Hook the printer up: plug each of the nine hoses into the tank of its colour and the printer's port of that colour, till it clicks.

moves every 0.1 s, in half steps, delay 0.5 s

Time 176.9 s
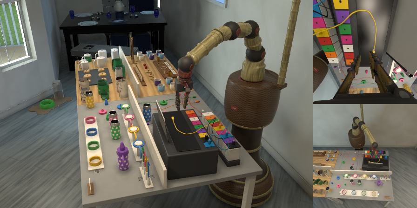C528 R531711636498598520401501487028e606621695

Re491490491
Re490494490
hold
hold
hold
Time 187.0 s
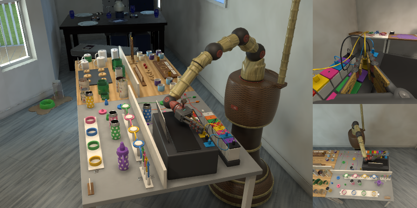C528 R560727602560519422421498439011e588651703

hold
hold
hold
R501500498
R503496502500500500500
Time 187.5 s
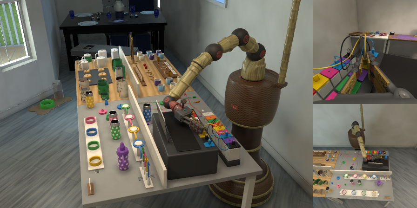C528 R560727602561518423422499438011e588653703

hold
hold
hold
hold
R502494504
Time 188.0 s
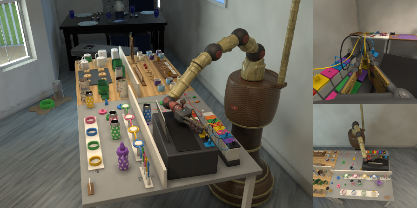C528 R560727602561518423422499438011e588652703

hold
hold
hold
R502494504500500500513
hold
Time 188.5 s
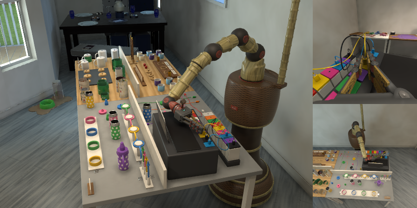C528 R560727602561518423422499438011e588651703

hold
hold
hold
hold
hold
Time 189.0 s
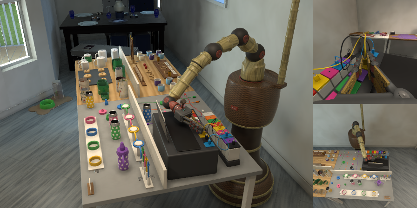C528 R560727602561518423422499438011e588650704

hold
R502498501
hold
hold
hold
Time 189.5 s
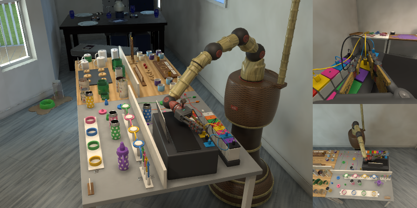C528 R560727603561518423422499438025e588650704

R488472516499502502503
R479442529
R476402532
R487376525500500503500
R494358515506500505500
R499352512514498508500
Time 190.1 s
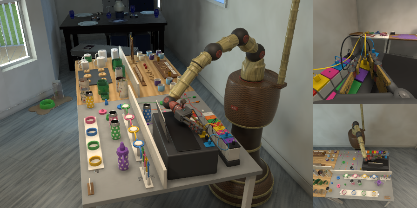C528 R560726603561518423421499438025e588649704

R497360515523498512500
R491374526531498518500
R474412553541498522500
R452452579547498527500
R432506594552498528500
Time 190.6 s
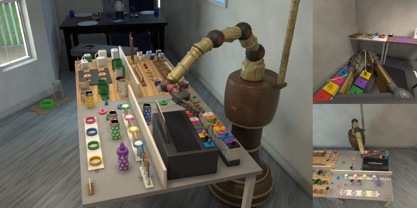C528 R556696608559523423421499439028e593626711

R422542594553496529500
R420568590555494530500
R420572583555494530500
R423576582555492530500
R427576580552486530500
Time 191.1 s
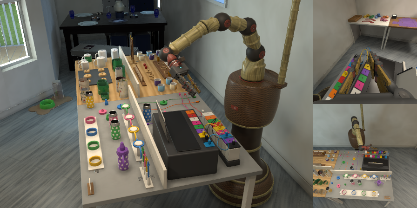C528 R545679625550564442421506439028e599607717

R434570573546470531500
R440566565542454531500
R448560558536442529500
R454558553530436527500
R454556556522432524500
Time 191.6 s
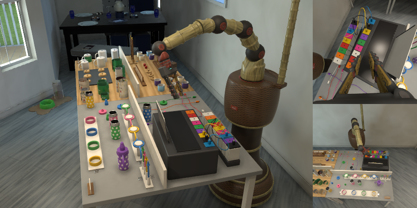C528 R526696644534591477423513438028e593614713

R451558564516428519500
R447562570509426511500
R443568572504426505500
R440578575500426503500
R439588577502432501500
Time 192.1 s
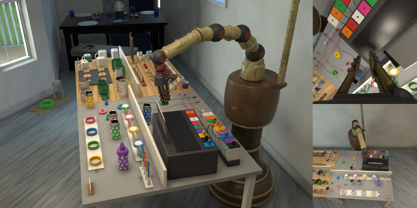C528 R512712658511598515455518413028e591622706

R442598576502454501500
R448610571500476500500
R459614559
R474610546
R488596531
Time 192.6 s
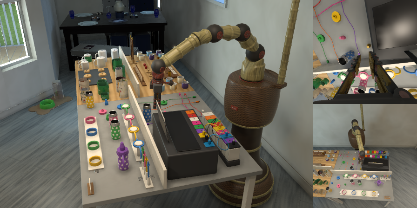C528 R496729676493598520513521403028e588625712

R498578520
R503544510
hold
R504498501
hold
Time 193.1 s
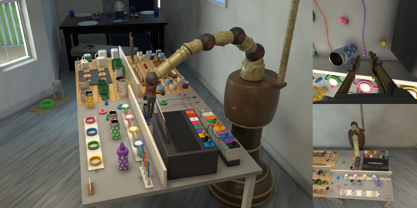C528 R485756689491598519523521405028e578642716

hold
hold
R504498498
R507498497
hold
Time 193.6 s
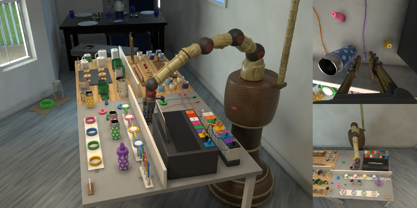C528 R485762691491598519523521405028e577645717

hold
hold
R504498501
R509500501501498498500
R510502503
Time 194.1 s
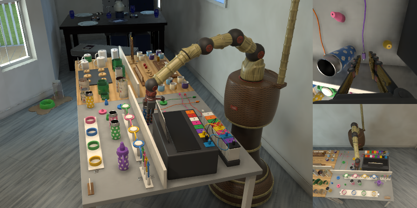C528 R486763690491598519523521405028e578645716

R509504501
R506506502
R503508502
R502508504
R502506504
R502504504
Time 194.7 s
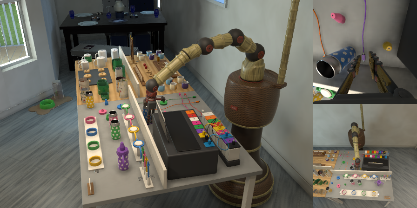C528 R487764691491598520524521405028e578645716

R503506502
R503506502
R503506502
R500506503
R502508504
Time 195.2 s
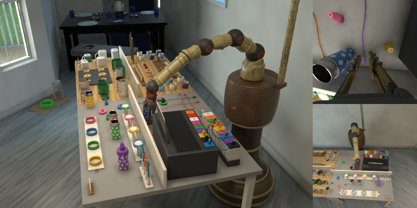C528 R487767691491598520524521405028e577647716

R503508502
R503506502
R502506501
R500506503
R503496500
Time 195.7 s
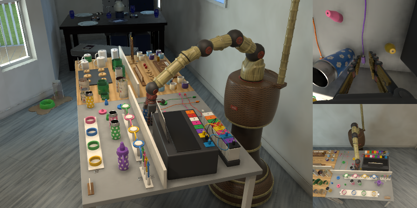C528 R486769692491598520524521405028e577649716

hold
hold
hold
hold
hold
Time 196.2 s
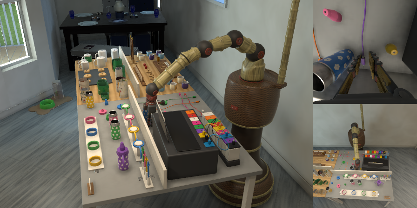C528 R486771692492598519524521405028e576650716

R502496501500500500472
hold
R502498501
hold
hold
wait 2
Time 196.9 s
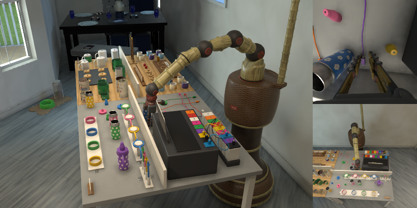C528 R486771692492598519524521405028e576650716

hold
hold
hold
hold
hold
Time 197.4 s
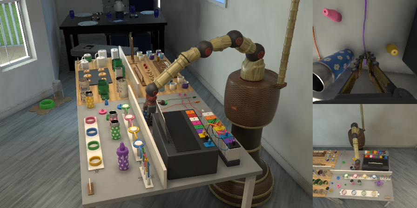C528 R486771692492598520524521405013e576650716

hold
hold
R503498502
hold
R503500502
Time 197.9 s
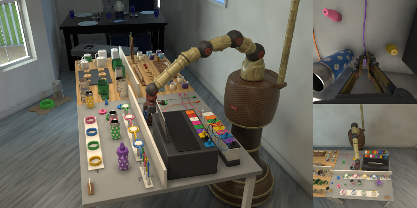C528 R486771692492598519524521405012e576650716

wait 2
R503486500
R504468495
R504434488
R510406483
R523380482
R539366487500498500500
R558368498500492500500
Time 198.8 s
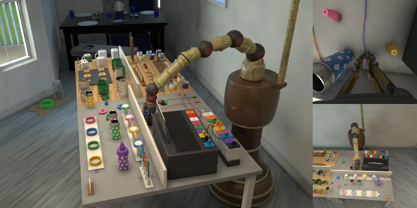C528 R486770692492598519524521405012e577649716

R578378512500486497500
R597394526502480494500
R611404534504474491500
R622412537505466486500
R626414537506460482500
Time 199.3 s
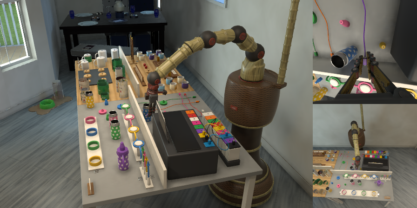C528 R491744688490598519525521406012e586625718

R624414533511454478500
R616408525515450476500
R601396514518448476500
R589382507520448475500
R575370505523448475500
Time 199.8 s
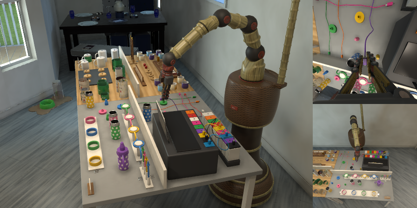C528 R518718696490598518547521414012e609597726

R569362503526448477500
R560354502529448481500
R552346500531448485500
R542338501532448486500
R534334500533448489500
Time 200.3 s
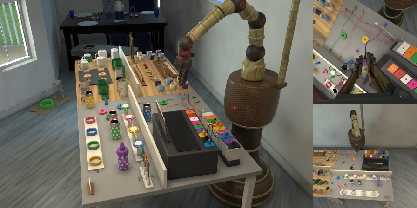C528 R545689701498595531585518451012e629581731

R528330498534448495500
R524330498534446497500
R520338492533446502500
R518348486532446504500
R512364474531446508500
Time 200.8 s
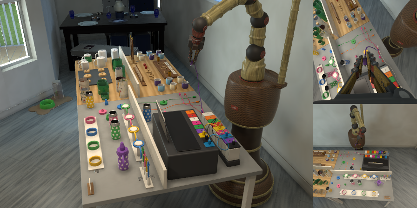C528 R557655701491586550599514494012e643572734

R504376464532446511500
R498392452529444514500
R494406441527444517500
R488422432525444520500
R484438424522442524500
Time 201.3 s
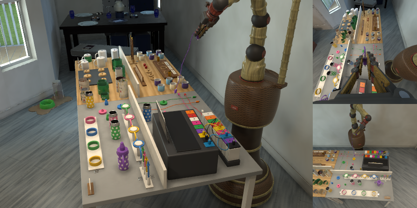C528 R564612697460568561587509548012e656566738

R476464418521442525500
R471488417517442527500
R463520419514442528500
R460542422512440528500
R459560428509444529500
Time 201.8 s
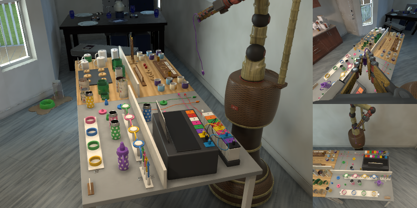C528 R562591683428549549558505581012e663564743

R460568436506448526500
R463574446504456522500
R466576455501462518500
R470574466502470514500
R475574477500478510500
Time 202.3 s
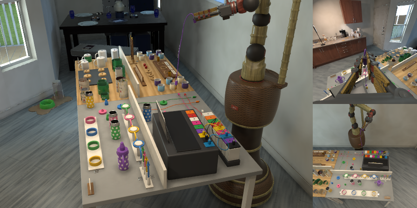C528 R553595661402520507508501600012e666565749

R479570488500488507500
R483566493499494504500
R487554498
R490544500
R493528503
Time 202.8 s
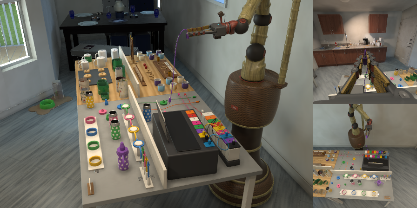C528 R545612650402505480480498598012e664569746

R496516505
hold
hold
R499496504
Re500512503
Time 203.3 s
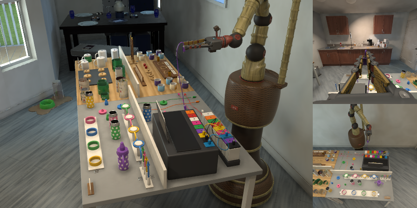C528 R541628648403503476476498597012e659573740

hold
hold
hold
hold
hold
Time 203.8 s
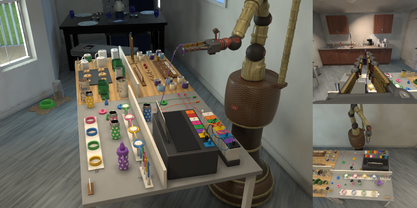C528 R541629648403503476476498597012e659574740

hold
hold
hold
R500508503
R500518503
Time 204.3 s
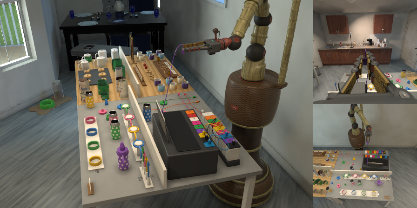C528 R541629648403503476476498597012e659574740

R500520503
R500512503
R502506504
R501504506
R501506506
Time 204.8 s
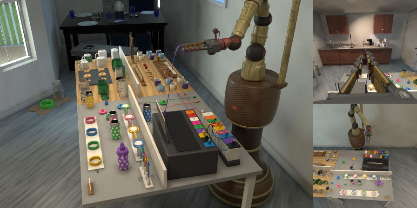C528 R541631648403503476476498597012e658574739

R501506506
R500506503
R500506503
R500506503
R501506506
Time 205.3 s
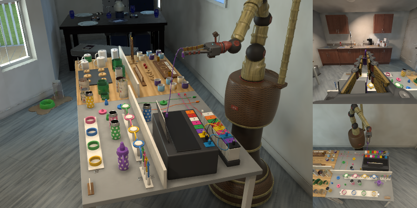C528 R541633648403503476476498597012e657575738

R501506506
R503506502
R515506486
R532508466
R553514444
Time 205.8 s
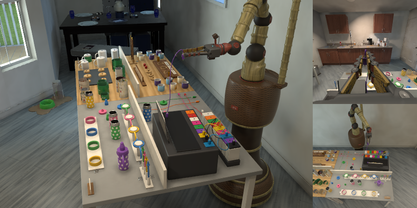C528 R541636648403503476476498597012e657576737

R568518431
R579524429500498500500
R581530433
R581536443
R582542446
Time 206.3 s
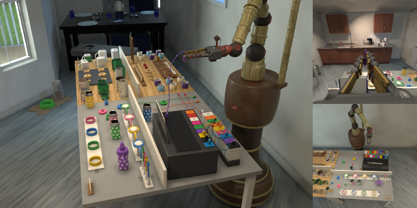C528 R545639643403503476476498597012e657577733

R581550450
R576560454
R571570457
R565574461
R563580464
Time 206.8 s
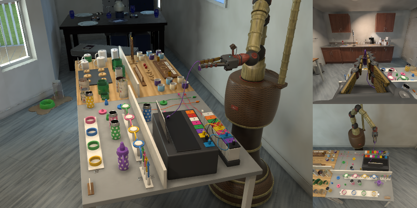C528 R565647625403503476476498597012e659581720

R558586468
R554590470
R550592472
R548594475
R544596477
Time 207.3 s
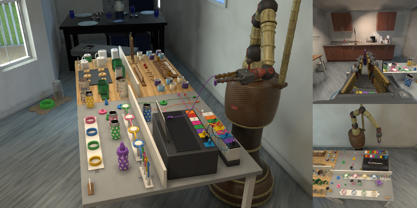C528 R584665613403503476476498597012e663591704

R536598481
R529604484
R521606491
R517606493
R510602497
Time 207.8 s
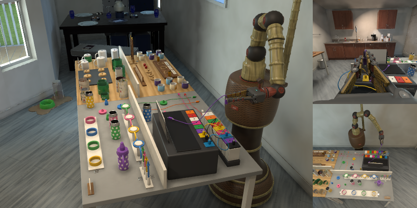C528 R598689605403503476476498597012e668607686

R504594501
R500578503
R500560503
R500532503
Re500520507
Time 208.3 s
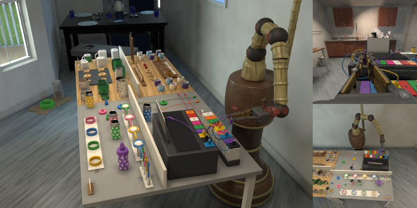C528 R604720601403503476476498597012e671628673

hold
R501494506498500499500
hold
hold
hold
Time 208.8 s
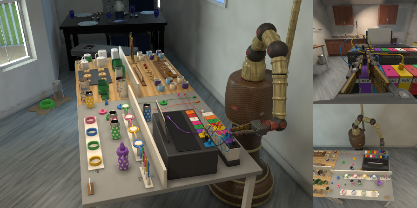C528 R605734601403503476476498597012e671639669

R500496503
R499496504
R498494506
hold
hold
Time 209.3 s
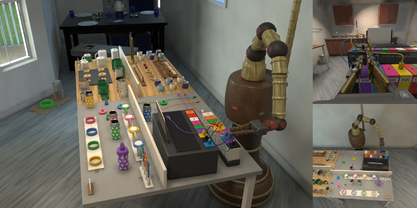C528 R605733601403503476476498597012e671639669

hold
hold
R500498503
R502500504
R502504504
R502506504
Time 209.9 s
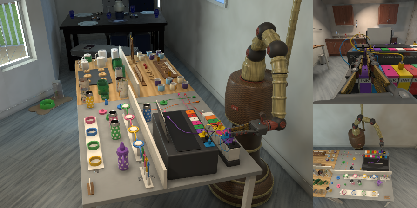C528 R604733601403503476476498597012e671639670

R500506503
R500506503
R500508503
R500508503
R500506503
R500506503500500497500
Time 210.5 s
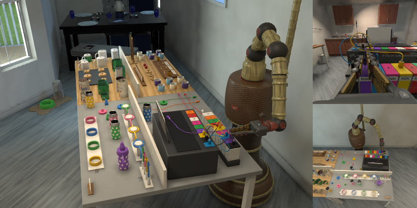C528 R605735601403503476476498597012e671640669

R498510503501500496500
R498514503
R498516503
R498518503502498497500
R498522503502498494500
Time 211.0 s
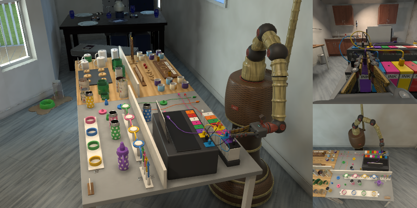C528 R605737601403503476476499597011e671642668

R498526503
R498528503
R498532503
R498528503
R498534503
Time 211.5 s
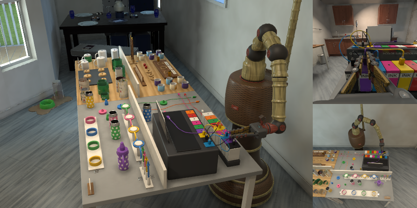C528 R605738601403503476476499597011e671644668

R498538503
R498500499500500500500
hold
hold
hold
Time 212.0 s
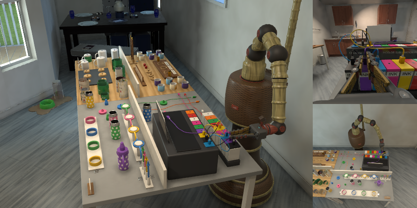C528 R605739601403502477476499597011e671646667

hold
hold
R500496503500500500500
hold
hold
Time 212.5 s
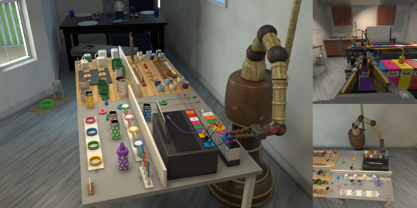C528 R605739601403501478478499597011e671646667

hold
R501494506
hold
hold
hold
R502494504500502500512
